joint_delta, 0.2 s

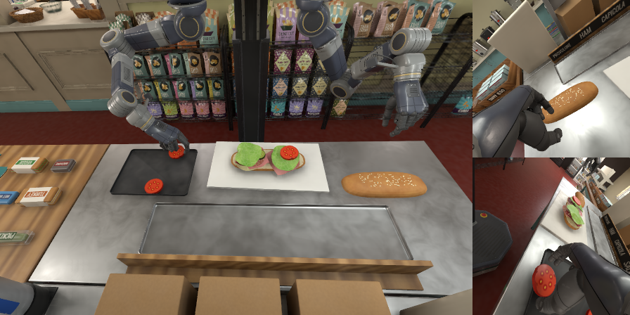R joints 84 76 -106 96 112 -65 -81, 367 -288 32, 0 0 -100, 12 99 0, 69, tips 15 5 124, 24 89 126, 6 89 125, -10 40 66, -21 39 60. L joints 80 39 -41 112 45 -101 -8, 403 425 156, 0 0 -100, -100 -9 0, 18, tips 15 -24 124, 15 -69 125, 6 -43 74, -10 -40 66, -21 -39 60. Torso joints 536. Base. Camera 941 6 617, -67 -7 -74, -5 100 -5

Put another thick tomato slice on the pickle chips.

R490484494480496489462501t500500500i500500500m500500500r500500500l500500500 L500500500500500500500499t500500500i500500500m500500500r500500500l500500500 B500500500
